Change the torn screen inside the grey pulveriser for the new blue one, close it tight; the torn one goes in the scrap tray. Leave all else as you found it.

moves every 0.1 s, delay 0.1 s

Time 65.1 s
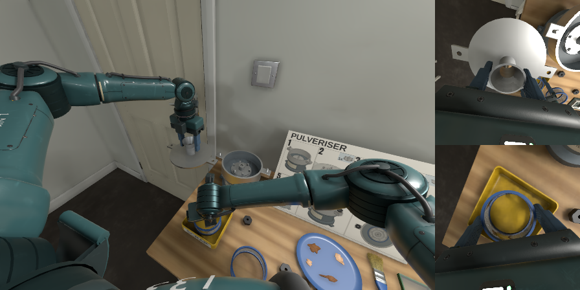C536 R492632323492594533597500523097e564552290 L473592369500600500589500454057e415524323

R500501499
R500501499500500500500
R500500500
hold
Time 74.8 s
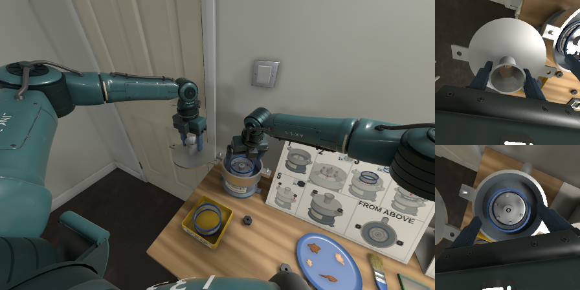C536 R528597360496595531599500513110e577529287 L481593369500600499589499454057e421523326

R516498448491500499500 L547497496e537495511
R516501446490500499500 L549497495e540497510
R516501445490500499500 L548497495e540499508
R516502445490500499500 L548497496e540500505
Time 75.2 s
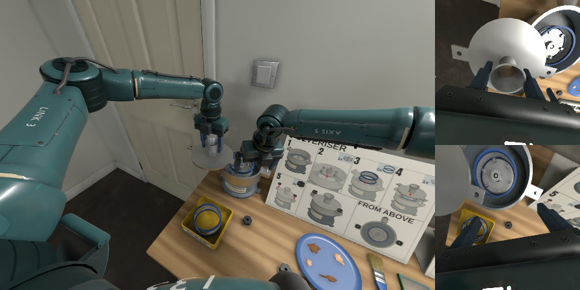C536 R533597340497598520599500513110e591523280 L500592367500600499589500454057e438522330

R516502445490500499500 L547498496e542501503
R516501446490500499500 L546497496e542503501
R514501452491500499500 L537500497e534505500
R511501462493500499500 L522506498e521506500
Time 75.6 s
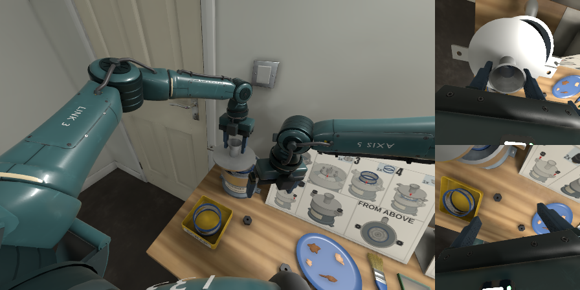C536 R541597317499600506599500513110e602520273 L520592366500600499589499454057e456524331

R507501475494500499500 L509507500e510504500
R503501488 L502502500e503501500
Le500499500
hold
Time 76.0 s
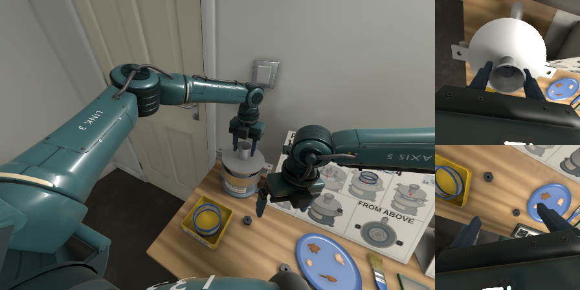C537 R543597308500600500599500513110e604520270 L524595366500600499589499454057e459525331

hold
hold
L500502500
L500505500
L500506499
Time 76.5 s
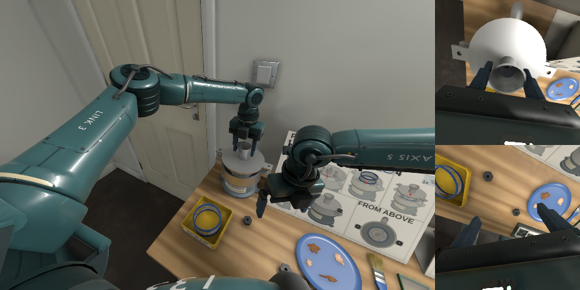C536 R543597308500600500599500513110e604520270 L524597366500600499589499454057e459526332

L500505499
L500505500
L500505500
L500505500
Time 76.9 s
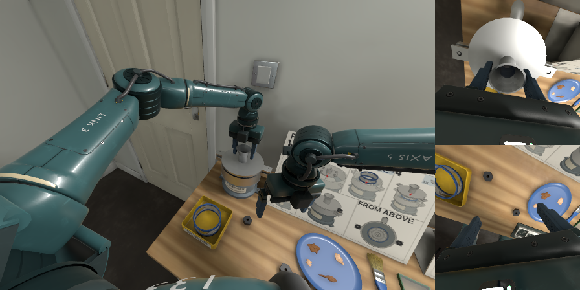C536 R543597308500600500599500513110e604520270 L524600366500600499589499454057e459528332

L500504500
L500502500
L500500499
hold
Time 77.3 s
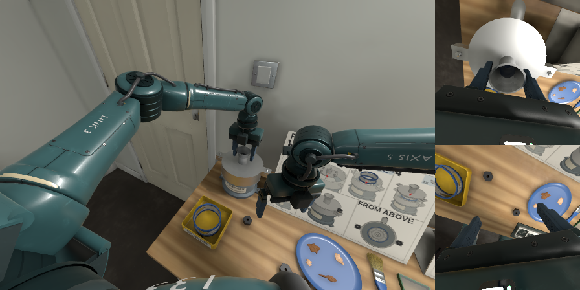C536 R543597308500600500599500513110e604520271 L524601366500600499589499454057e459529332

hold
L500502499499499500528
hold
L500501500500500500500
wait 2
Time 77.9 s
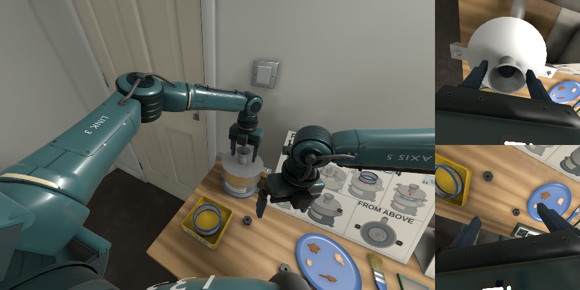C536 R543597308500600500599500513110e604520271 L524602366500600499589499454082e460529332

hold
R501503498500499500460 L496500494
R502509494500496500460 L490500483e484491500
R503515490500493500460 L485500470501498500500e476485499
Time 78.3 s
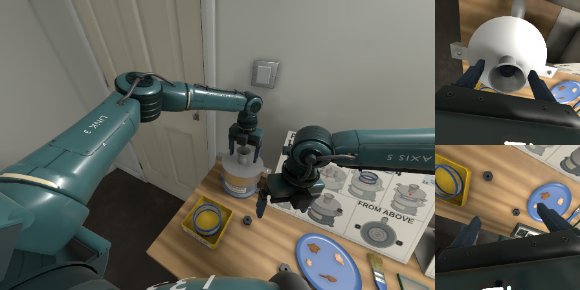C536 R544598307500600500599500515104e605521270 L523602364500600499589499454085e456527332

R504519487500491500460 L481501458501494500500e472484498
R505522485501490500465 L482504453500489500500e475486497
R505524484500489500500 L487507454500485500500
R505525483500488500500 L494512459499482500500
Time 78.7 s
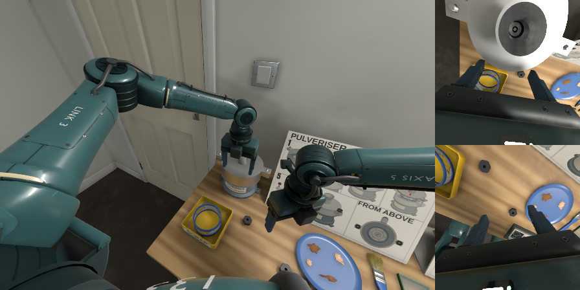C536 R546607301500600500596500529068e608525269 L516603345501600500594499465085e446521331

R505525483500488500500 L501519466499481501500
R506524484500489500500 L508526473499482501470
R506524484500489500500 L514532479500482500500
R505524484500489500500e503509499 L517535482500481500500e528514502
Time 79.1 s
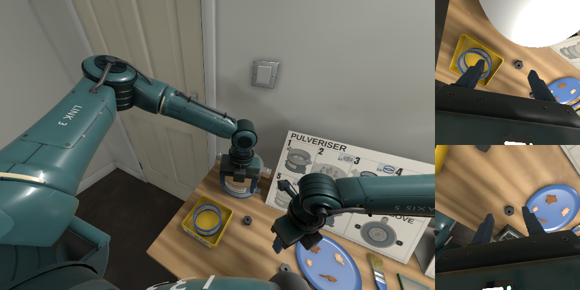C536 R548620293500600500588500548055e610531268 L519614330500600500600500496077e452524332

R505522485500489500500 L518536482500481500500e529517501
R504519487500491500500 L517533484500483499500e526518500
R503515490500493500500 L514527487500486499500e521515499
R502509494500496500500 L509518492500491500500
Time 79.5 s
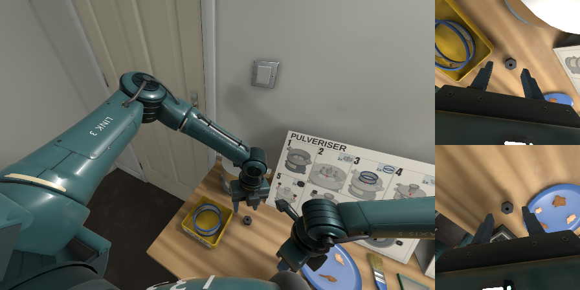C536 R550629287500600500580500560055e611535268 L526629323500600500598500522055e464532332

R501504497500498500500 L504507496500496500500
hold
hold
hold
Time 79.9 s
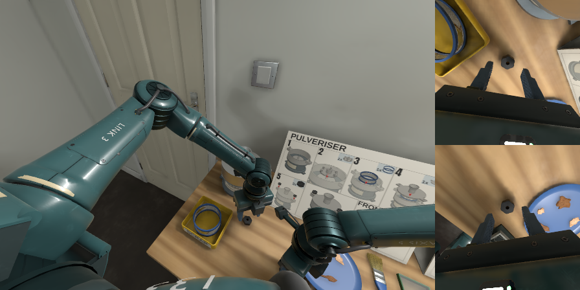C536 R550630287500600500579500561055e611535268 L527631322500600500597500525055e465533332

hold
L500500501
hold
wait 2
R500506500500500500491 L499507500500500500491
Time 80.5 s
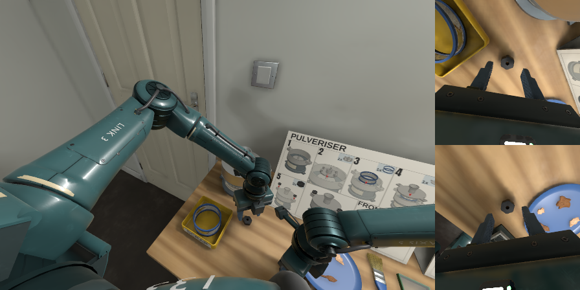C536 R550630287500600500579500561055e611535268 L527631322500600500597500525055e465533332

R500513501 L499514500
R500516501 L500516500
R500515500 L500515500
R499513500 L500513499
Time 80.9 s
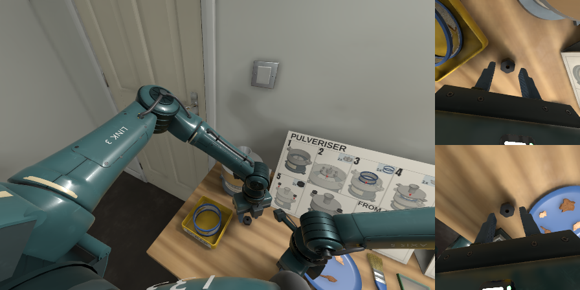C536 R550636287500600500579500561046e610540269 L527637322500600500597500525046e466537332

R499511500 L500511500
R500506500 L500507500
R500502500
hold
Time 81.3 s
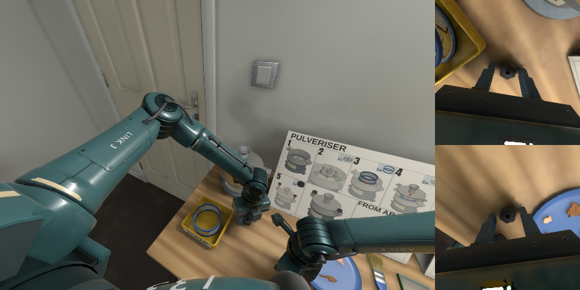C536 R550639287500600500579500561046e610542270 L527640322500600500597500525046e467540332

hold
R500500500500500500460 L500499501500500500460
R500500500500500500460 L500499500500500500460
R500500500500500500460 L500500500500500500460
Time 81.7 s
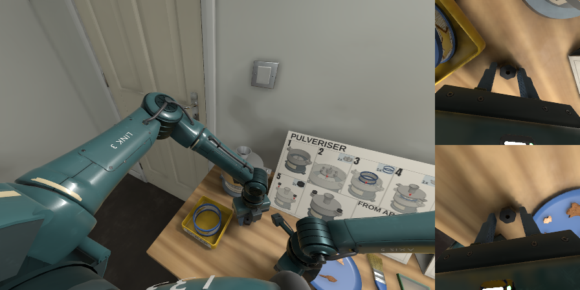C536 R550639287500600500579500561037e610542270 L527640322500600500597500525032e467540332

R500500500500500500463
hold
hold
R500498500 L500498500500499500500
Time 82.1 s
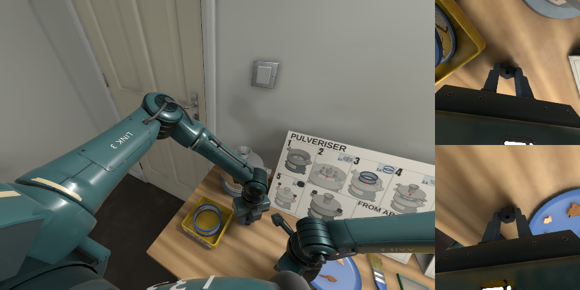C536 R550639287500600500579500561028e610542270 L527640322500600500597500525028e467540332

R501486500500502500500 L500486500500496500500e497487500
R501472500500504500500 L500472500500491500500e494479500
R500458500500505500500 L500458500500487500500e491472499
R500450500500506500500 L500450500500484500500
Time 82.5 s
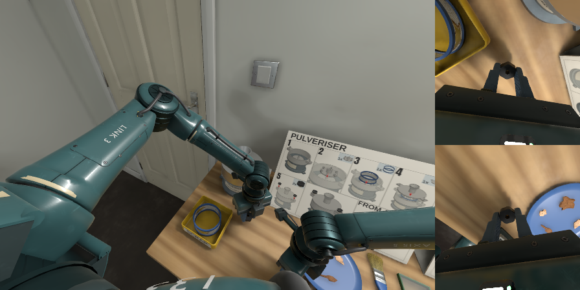C536 R550627287500600500582500557028e612534267 L527628322500600500593500537028e465531331

R500446501500507500500 L499447500500482500500
R500447504499507500500 L497449502500482500500
R500453516499508499500e497472493 L492456509499482500500e482474496
R499461530500508499500e492478501 L487465517499482500500
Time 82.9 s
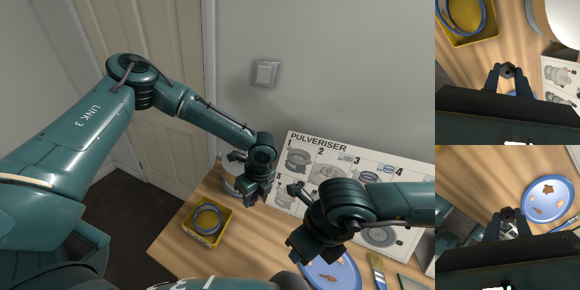C536 R550602292500600500589500546028e614521262 L524604325501600500577500564028e457518330

R498475543500508500500e487490510 L480477527500482500500
R498489551500508500500e483500518 L474487535500482500500
R498497555500507500500e480506523 L470495541500482500500
R498500556500506500500e478508524 L468499543500482501500
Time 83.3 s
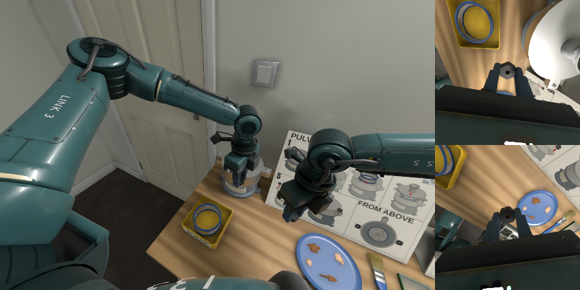C536 R549597311500600499593500536028e607520269 L514599339501600500559500581028e445515329

R499501555501507500500e476509523 L471500545500482500500
R498501555501507500500e473510523 L475501548500482500500
R498501556501506500500 L484500551500482500500
R499501555501506500500 L492500552500482500500
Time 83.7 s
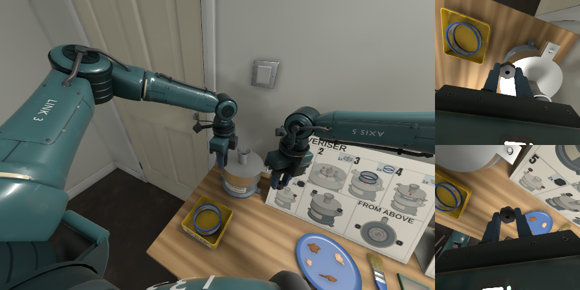C536 R548597335500600499596501527028e594525279 L503599360501600499534500594028e439519329

R500501549501506500500 L497501547501484501500
R499502541501506499500 L500501539501486500500
R499507526502506499500 L501505525501486500500
R500511512501506499500 L501510511501486500500
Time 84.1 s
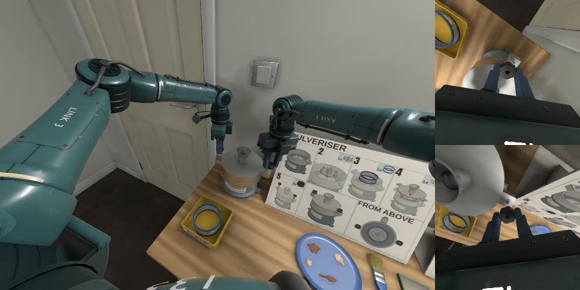C536 R548599353500600500599500517028e581531286 L502601377500600500507500600028e445524331

R502509504 L501508503501491500500
L501502500500497500500e503498500
R500500500501500500500
hold
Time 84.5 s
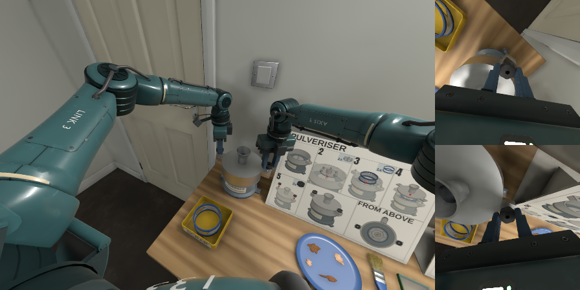C536 R548601354500600500599500515028e580533287 L502603377500600500502500600028e446525332

hold
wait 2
R500501500 L500501501
R500503500 L499503501
R500505500 L500504500
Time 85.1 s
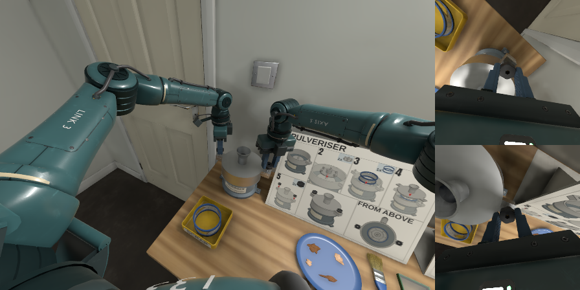C536 R548601354500600500599500515028e580533287 L502603378500600500502500600028e446525332

R500505500 L500505500
R500505500 L500505500
R500504500 L500505500
R500502500
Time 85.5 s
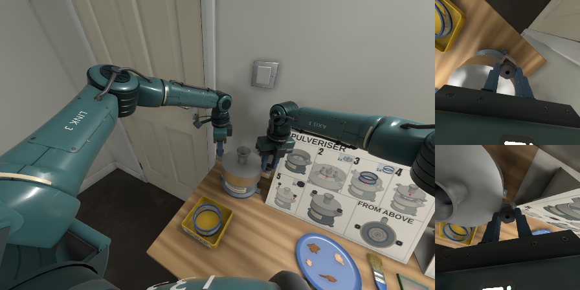C536 R548603354500600500599500515028e580534287 L502605378500600500502500600028e447526332

hold
hold
R500502500499523500500 L499503500500523500500
R500502500499547500500 L499503500501546500500e497505501
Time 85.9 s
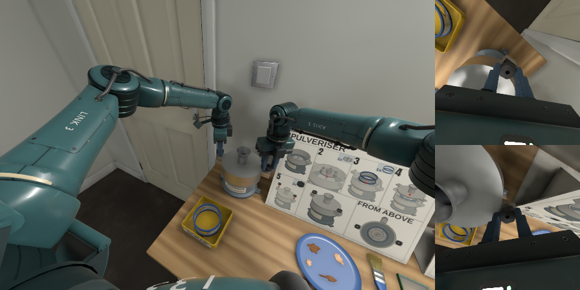C536 R548603354500600500600500501028e579534288 L502605378500600500516500599028e446527332

R500502500499554500500 L500503500500554500500
R500502500499555501500e498496500 L500503500500555500500
R501502500499555501500 L500503500500555500500
R501502500499555501500 L499503500500555500500e497503500
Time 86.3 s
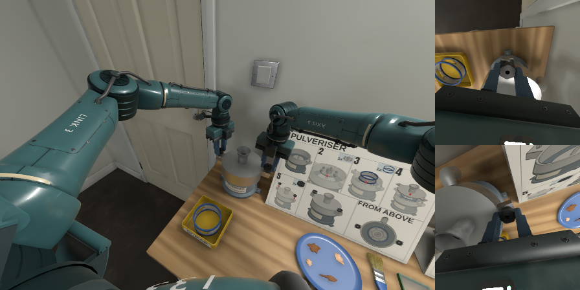C536 R548603354501600500560500420028e579532288 L502605378500600500589500546028e446529333

R501502500499555501500 L499503500500555500500
R501502500499555501500 L499503500500555500500
R501502499500556501500 L500503500500555499500e498505501
R501502499500556501500 L500503500500555499500
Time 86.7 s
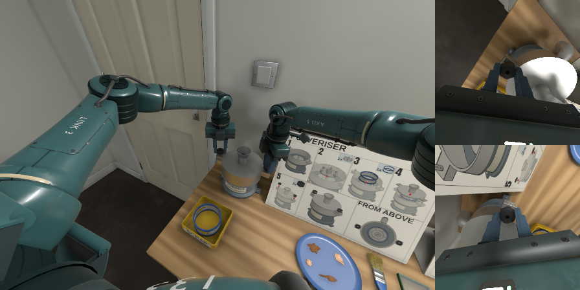C536 R548603354500600500491500400028e578530288 L502605378500600499597500475028e445531333

R501502499499555501500e496493500 L500503500501555500500
R501502499499555501500 L500503500500556500500
R501502499499555501500 L500503500500556500500e498504500
R501502499499555501500 L500503500500555500500
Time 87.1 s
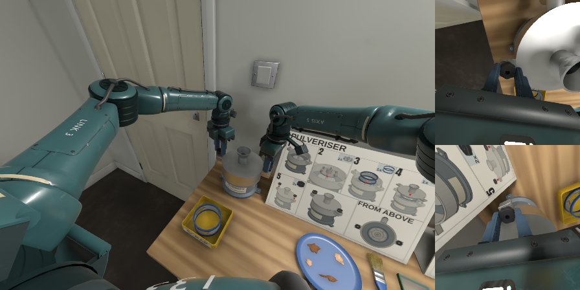C536 R548603354500600501421501439028e576528288 L502605378500600500546500411028e444533333

R501502499499556501500 L500503500500555500500
R501502499499556501500 L500503500500555500500e499503500
R501502499499555501500e500500500 L500503500500555500500
R501501499499555501500 L500502500500556500500
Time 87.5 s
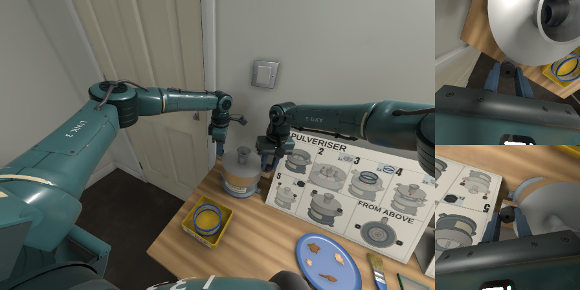C536 R548603354501600501402501519028e574526288 L502605378499600500466500406028e444534333

R500501499499555502500e503503500 L500502500500556500500
R500501499499555502500 L500502500500555500500
R500501499499555502500e503501499 L500502500500555500500e499503499
R500501499500556501500 L500502500500555500500
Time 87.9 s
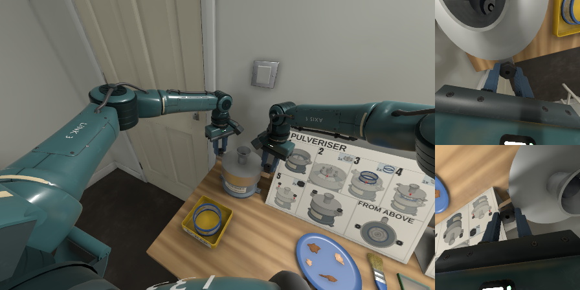C536 R548603354501600500457500590028e574526288 L502605378499600500404499473028e443535333

R500501499500556501500 L500502500500555500500
R500501499500555501500e504503500 L500502500500555500500e498502499
R500501499500555501500 L500502500500555500500
R500501499500551501500 L500502500500552500500
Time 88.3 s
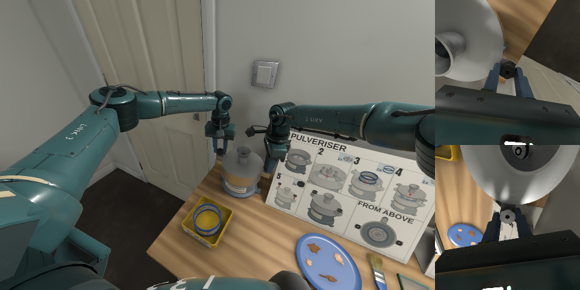C536 R548603354501600500528500596028e574526288 L502605378500600500410500544028e443537333

R500501499500532501500 L499502500500532500500
R500501499500512501500 L499502500500511500500
hold
hold
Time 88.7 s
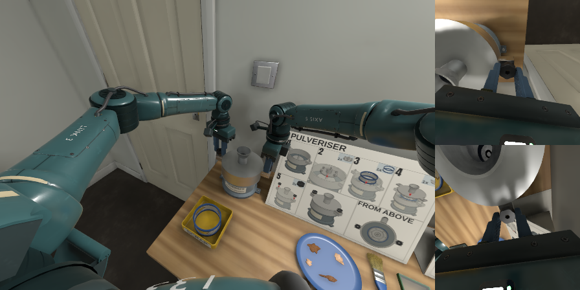C536 R548603354501600500554500584028e574525288 L502605378500600500426500567028e443537333

R500501499500499501520 L499502500500500500520
R500501499500497501500 L499502500500498500500
R500501500500494500500 L500502500500494500500e501498500
R500500501500488500500 L501500500500487500500
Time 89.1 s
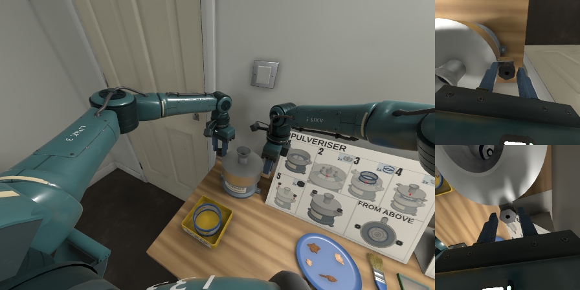C536 R548604354500600500550500586048e574526287 L502605377500600500423500564047e443537333

R500499500500471500500 L500499500500471500500
R500499500500454500500 L500500500500455499500e499498500
R500500500500447500500 L500500500500447500500
R500501500501446500500 L500500500500446500500e501497500
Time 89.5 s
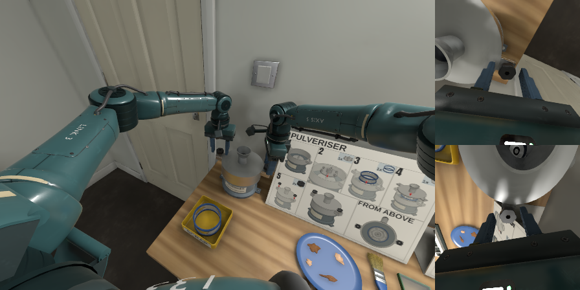C536 R548603354500600500492500600048e576528287 L502605378500600500400500508048e443536333

R500501500501446500500 L500500500500446500500
R500500500501446500500 L500500500500446500500e502495500
R500500500500446499500 L500500500500446500500
R500500500500446499500 L500500500500446500500
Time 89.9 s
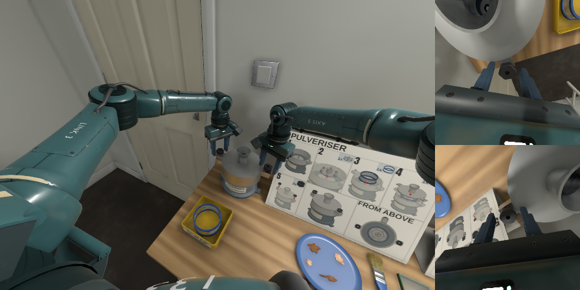C536 R548604354500600500421500561048e578530287 L502605378500600500426500432048e443535333

R499500501501446500500 L500500500499446500500e501496499
R500500501501446500500 L500500500499446500500
R500500499500446500500 L500500500500446500500
R500500500500446500500 L500501499500446500500e501497500
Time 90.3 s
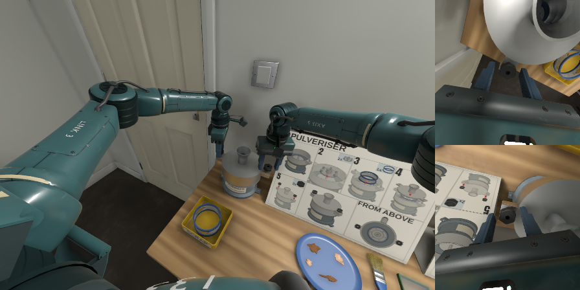C536 R548604354500600500404500473048e579533287 L502606377500600500510500401048e444534333

R500500500501446500500 L500500500500446500500
R500500500501446500500 L500499500500446500500
R500500500500446499500 L500500500500446500500e501495499
R500500500500446499500 L500500500500446500500
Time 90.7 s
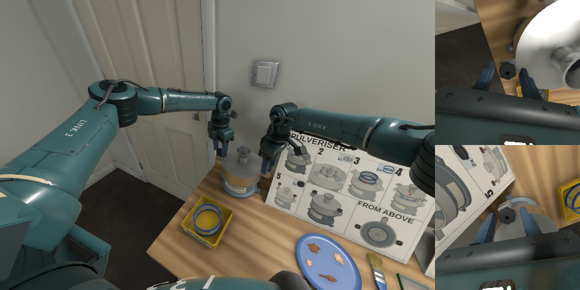C536 R548603354500600500455500411048e580534287 L502605377500600500580500441048e444532333

R500500500501446500500e501499500 L500500500500446499500
R500500500501446500500 L500500500500446499500
R500500500500446500500 L500500500499446500500e502495499
R500500500500446500500 L500500500499446500500
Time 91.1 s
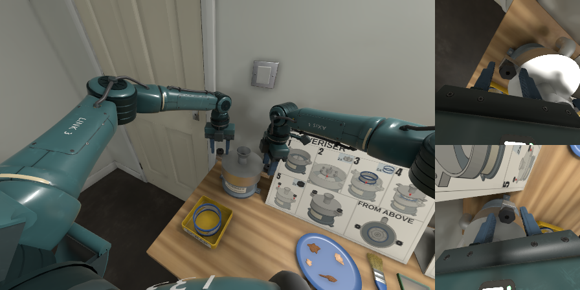C536 R548604354500600500526500403048e580535287 L502606377500600500600500509048e445530333

R500500500501446500500 L501500500500446500500
R500500500501446499500 L500501499500446500500e502494499
R500500500500446499500 L500500500500446500500
R500500500500446499500 L500499500500446500500
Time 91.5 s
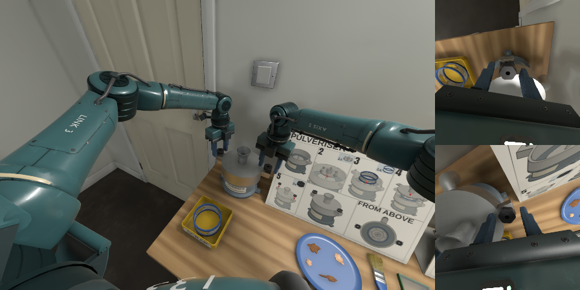C536 R548603354500600500589500454048e580537287 L502605377500600500561500580048e446528332

R499500500501446500500 L500500500500446500500e503494499
R500501500500450500460 L500500500500450500460
R500501500500470500460 L500500500500470500460
R499500500500492500460 L500500500500492500460
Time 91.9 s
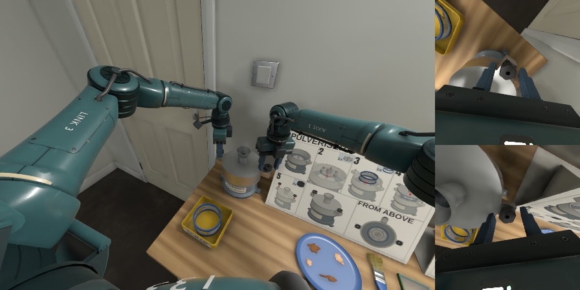C536 R548604354500600500598500519039e581538287 L502605377500600500498500600036e446526332

R500499500500505500461 L500500500500504500464
R500500500500513500500 L500500499500513500500
R500500500500529500500 L500500499500530500500e499501500
R500500500500546500500 L500500499500546500500
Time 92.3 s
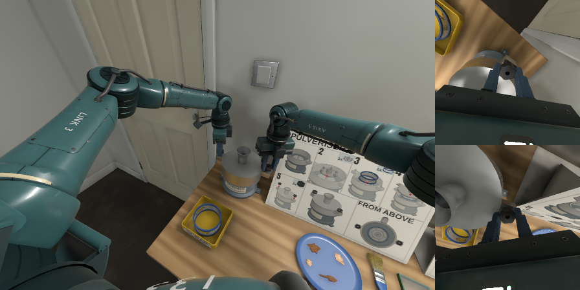C536 R548604354500600500600500496028e581538287 L502605377500600500521500598028e446527332

R500500500499553500500 L500500499500553500500
R500500500499554501500 L500500499500554500500e498504501
R500500500500554501500 L500500499500554500500
R500500499500554501500 L500500499500555500500
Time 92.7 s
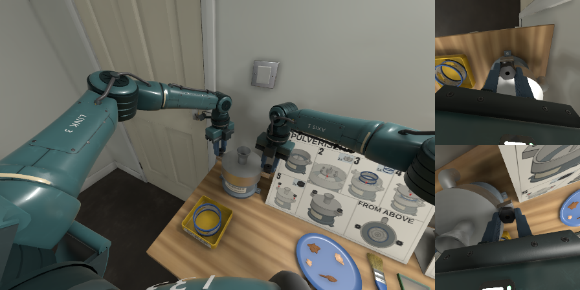C536 R548604354500600500557500418028e580537287 L502606377500600500590500543028e445529332

R500500499499554501500e499494500 L500500499500555500500e498504500
R500500499499554501500 L500500499500554500500
R500500499500554501500 L500500499500554500500
R500500499499554501500 L500500499500554500500e498503500
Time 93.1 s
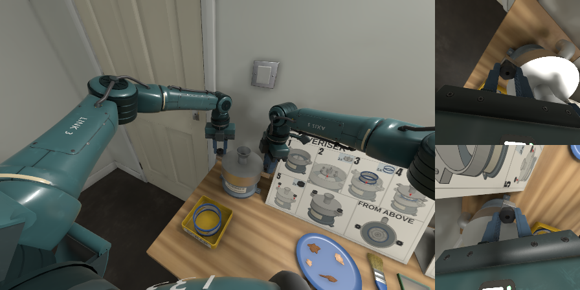C536 R548604354500600500488501401028e580535287 L502605377500600500596500472028e444532333

R500500499499554501500 L500500499500554500500
R500500499499554501500 L500500499500555500500
R500500499499555501500 L500500499500555500500e498501499
R500500499499555501500 L499500499501554500500
